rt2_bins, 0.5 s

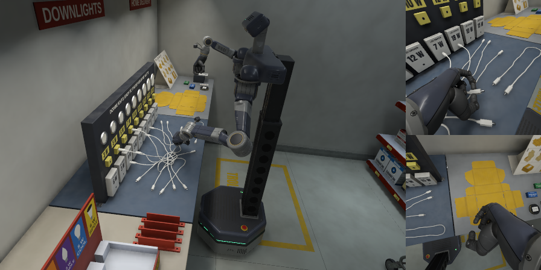R 356 -386 302, -27 51 -82, 69 -49 -53, 10, tips 17 29 106, 18 65 108, 6 43 75, -10 41 66, -21 39 59. L 380 144 42, -24 -40 -88, -88 48 3, 0, tips 17 -35 106, 24 -56 108, 7 -44 65, -10 -40 57, -21 -41 52. Base. Camera 227 1400 850, 3 -86 -50, -99 -8 8

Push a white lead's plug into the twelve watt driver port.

0 128 128 128 128 128 128 230 128 128 128 128 128 128 128 128 128 128 128 128 128 128 128 149 134 131 136 144 197 255 129 127 127 128 128 128 128 127 128 127 126 127 128 128 127 128 128 128
